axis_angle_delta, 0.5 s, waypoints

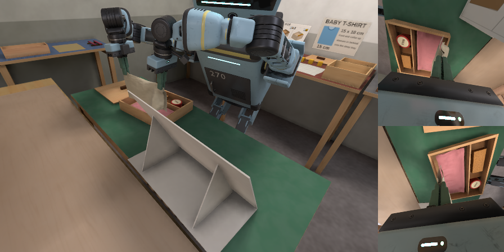R 506 -310 980, -1 14 -99, -100 1 1, 2. L 508 -94 977, 0 -14 -99, 100 0 0, 3. Base. Camera 1010 393 1286, -67 -46 -58, -59 80 5

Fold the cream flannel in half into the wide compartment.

right position: 0.4 -1.6 0.2; rotation: -0.89 -0.42 -0.19 0.3; gripper: 0.2
left position: 0.3 -1.5 0.2; rotation: -0.64 -0.66 0.39 0.4; gripper: 0.2
base: 0.0 0.0 0.0
